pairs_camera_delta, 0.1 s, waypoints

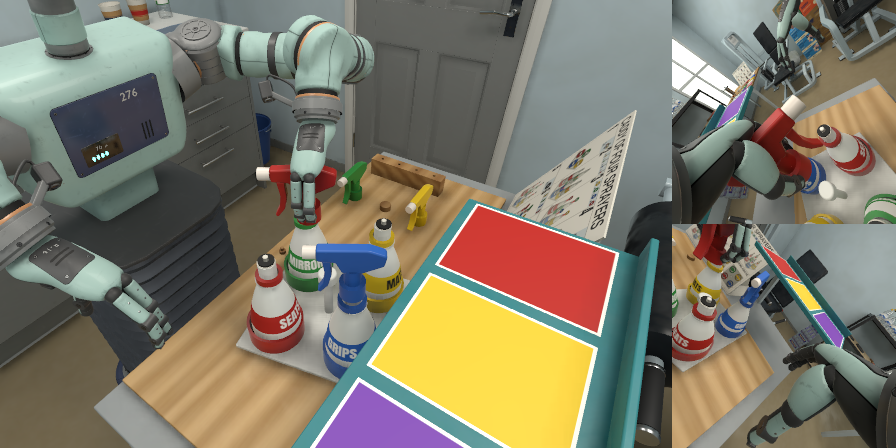R -227 103 426, 2 75 66, 94 21 -26, 81, tips 13 -10 103, 20 89 104, 5 89 105. L -38 -26 564, 2 75 66, 8 -66 75, 29, tips 13 -18 104, 20 -60 105, 5 -59 105. Base. Camera 607, -2 -76 -66

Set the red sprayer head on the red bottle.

R: thumb thumb_x=+0 thumb_y=+0 thumb_z=+0 index index_x=+0 index_y=+0 index_z=+0 middle middle_x=+0 middle_y=+0 middle_z=+0 | L: position x=-23 y=+12 z=-11 rotation rx=-0.2 ry=+3.3 rz=+3.3 grip=-14 thumb thumb_x=+1 thumb_y=-14 thumb_z=-3 index index_x=-1 index_y=+8 index_z=-1 middle middle_x=+0 middle_y=+5 middle_z=-2 | base forward=+0 left=+0 turn_left=+0.0
